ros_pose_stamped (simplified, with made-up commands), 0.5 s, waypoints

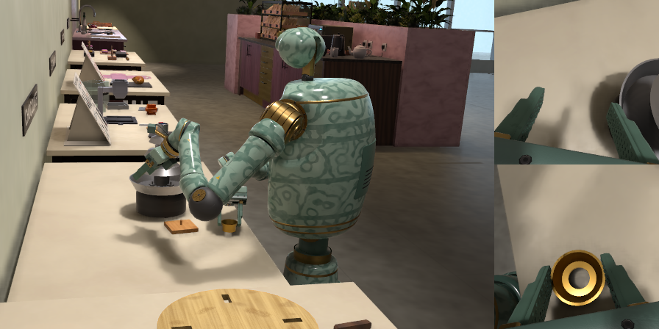R 245 143 40, -30 62 -72, 90 43 0, 53. L 502 245 187, 71 0 -71, 0 -100 0, 70. Base. Camera -492 1874 708, 36 -90 -24, -92 -38 5
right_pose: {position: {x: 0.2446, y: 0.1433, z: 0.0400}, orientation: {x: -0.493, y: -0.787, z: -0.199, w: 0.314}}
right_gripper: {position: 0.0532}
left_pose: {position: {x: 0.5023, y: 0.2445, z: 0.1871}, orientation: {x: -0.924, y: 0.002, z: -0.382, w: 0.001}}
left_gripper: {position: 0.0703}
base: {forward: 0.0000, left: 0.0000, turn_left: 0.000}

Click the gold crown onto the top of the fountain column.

right_pose: {position: {x: 0.3379, y: 0.1188, z: 0.2022}, orientation: {x: -0.646, y: -0.666, z: -0.259, w: 0.268}}
right_gripper: {position: 0.0418}
